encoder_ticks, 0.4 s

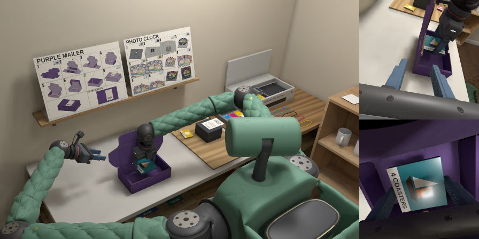R joints 94 28 -106 102 84 -73 76, 761 -7 83, 9 0 -100, 0 -100 0, 89. L joints 76 53 -82 93 137 -56 -70, 832 189 181, -2 -87 -50, -100 0 4, 45. Torso joints 708. Base. Camera -456 706 1285, 67 -50 -55, -58 -81 4
3112,2364,838,3214,3008,1213,2911,89,2908,2652,1119,3101,3603,1411,1256,45,708,0,0,2048

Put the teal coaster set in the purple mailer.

3077,2355,811,3197,2971,1249,2916,85,2908,2652,1119,3102,3603,1412,1257,45,708,0,0,2048
